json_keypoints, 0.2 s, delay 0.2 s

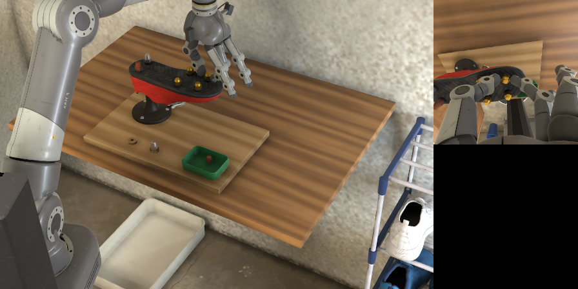R 657 -236 189, 0 0 -100, -51 -86 0, 20, tips 0 -23 175, 30 106 171, 0 20 177, -30 106 171. Camera -824 -575 1211, 75 16 -64, 19 -98 -3
{"arm": {"points": [657.4, -236.2, 308.8, 667.2, -219.3, 188.8, 647.0, -253.3, 188.8], "thumb": [0.0, -23.1, 175.1], "index": [30.3, 105.8, 170.9], "middle": [0.0, 19.7, 176.6], "ring": [-30.3, 105.9, 170.9]}}

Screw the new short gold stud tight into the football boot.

{"arm": {"points": [658.4, -236.8, 309.1, 652.9, -219.7, 189.2, 663.6, -253.0, 189.1], "thumb": [0.0, -20.2, 176.1], "index": [30.3, 124.8, 156.9], "middle": [0.0, 17.7, 178.4], "ring": [-30.3, 124.9, 156.9]}}
